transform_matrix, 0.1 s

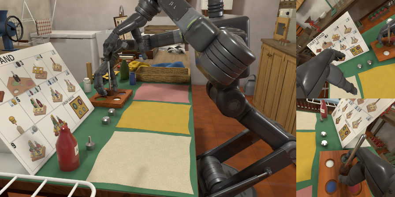R 510 76 43, -26 26 -93, 71 71 0, 44, tips 15 17 125, 24 76 126, 6 76 125, -10 40 65, -22 39 59. L 415 295 237, 0 0 -100, -100 0 0, 96, tips 15 12 123, 21 -106 124, 4 -106 125, -13 -107 122, -28 -104 102. Base. Camera 365 1066 385, -2 -93 -36, -100 3 0
right matrix: -0.659 0.706 -0.260 0.510 0.655 0.708 0.264 0.076 0.371 0.003 -0.929 0.043; gripper: 0.044; thumb: 0.015 0.017 0.125; index: 0.024 0.076 0.126; middle: 0.006 0.076 0.125; ring: -0.010 0.040 0.065; little: -0.022 0.039 0.059
left matrix: 0.001 -1.000 -0.002 0.415 -1.000 -0.001 -0.003 0.295 0.003 0.002 -1.000 0.237; gripper: 0.096; thumb: 0.015 0.012 0.123; index: 0.021 -0.106 0.124; middle: 0.004 -0.106 0.125; ring: -0.013 -0.107 0.122; little: -0.028 -0.104 0.102
base: 0.000 0.000 0.000

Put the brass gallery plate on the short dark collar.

right matrix: -0.659 0.706 -0.260 0.512 0.655 0.708 0.264 0.073 0.370 0.003 -0.929 0.048; gripper: 0.046; thumb: 0.015 0.016 0.125; index: 0.023 0.077 0.126; middle: 0.006 0.077 0.126; ring: -0.010 0.040 0.066; little: -0.021 0.039 0.060
left matrix: 0.001 -1.000 -0.001 0.415 -1.000 -0.001 -0.002 0.295 0.002 0.001 -1.000 0.237
